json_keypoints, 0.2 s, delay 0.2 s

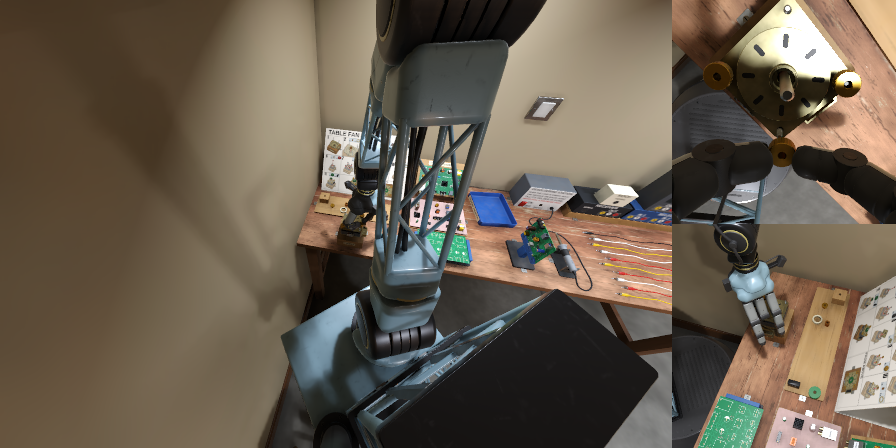R 418 -174 144, 1 -1 -100, 8 -100 1, 12, tips 0 -20 158, 30 95 176, 0 16 161, -30 99 175. Base. Camera 4 168 835, 53 -29 -80, -49 -87 0
{"arm": {"points": [417.3, -172.7, 263.6, 416.7, -157.7, 143.5, 419.3, -189.5, 143.8], "thumb": [0.0, -19.8, 158.5], "index": [30.3, 94.9, 176.4], "middle": [0.0, 15.5, 160.6], "ring": [-30.3, 99.5, 174.7]}, "base": [0.0, 0.0, 0.000]}

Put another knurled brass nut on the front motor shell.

{"arm": {"points": [417.0, -170.8, 257.0, 416.7, -160.2, 137.1, 418.0, -180.2, 137.0], "thumb": [0.0, -14.8, 155.6], "index": [30.3, 94.5, 176.6], "middle": [0.0, 8.3, 157.3], "ring": [-30.3, 99.1, 174.9]}, "base": [-0.2, 0.0, 0.000]}
